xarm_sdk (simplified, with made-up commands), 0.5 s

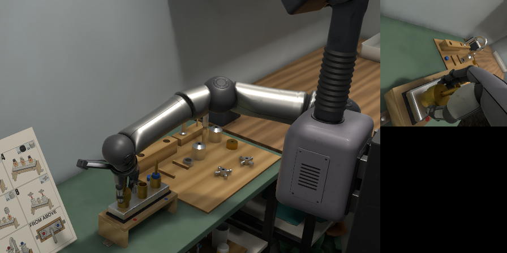R 481 117 123, 0 0 -100, 31 -95 0, 37, tips 12 14 104, 20 63 105, 5 64 105, -8 34 49. Base. Camera -210 1127 928, 41 -79 -45, -87 -49 7
arm.set_servo_cartesian([481.3, 117.2, 123.2, -179.9, -0.1, 17.9])
arm.set_gripper_position(387)
arm.move_thumb(12.3, 14.3, 104.3)
arm.move_index(20.3, 63.5, 105.3)
arm.move_middle(4.8, 63.8, 105.3)
arm.move_ring(-8.0, 33.5, 49.1)
base.move(0.0, 0.0, 0.0)

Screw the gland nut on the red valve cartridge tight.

arm.set_servo_cartesian([481.1, 117.7, 123.4, -180.0, -0.1, 18.0])
arm.set_gripper_position(497)
arm.move_thumb(12.4, 9.1, 104.3)
arm.move_index(20.3, 69.5, 105.3)
arm.move_middle(4.8, 68.8, 105.3)
arm.move_ring(-8.1, 33.4, 54.9)
base.move(-0.3, 0.1, 0.0)
